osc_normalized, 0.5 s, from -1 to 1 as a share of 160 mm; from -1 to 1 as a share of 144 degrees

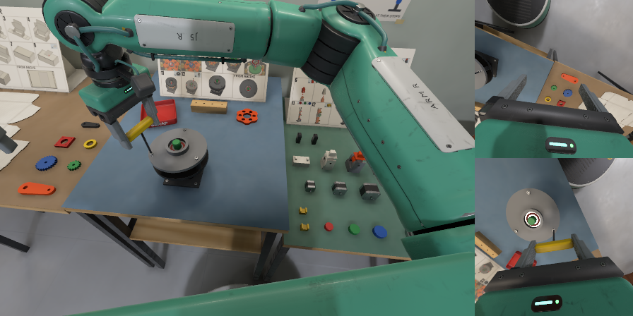R 483 150 186, 1 0 -100, -81 59 -1, 71. L 420 400 236, 0 0 -100, 0 100 0, 110. Base. Camera 130 -8 491, 63 -9 -77, -14 -99 0

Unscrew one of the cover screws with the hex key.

[0.000, 0.002, 0.016, 0.001, 0.000, 0.059, -0.11, 0.000, 0.000, 0.000, 0.000, 0.000, 0.000, -1.00, 0.000, 0.000, 0.000]
